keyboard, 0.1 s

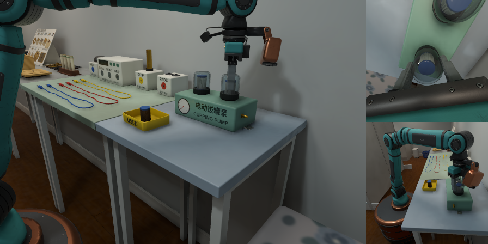R 145 152 713, 0 100 0, 16 0 99, 56. Camera 275, 0 36 93, 100 -1 0

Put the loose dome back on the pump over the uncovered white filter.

> e11 x11
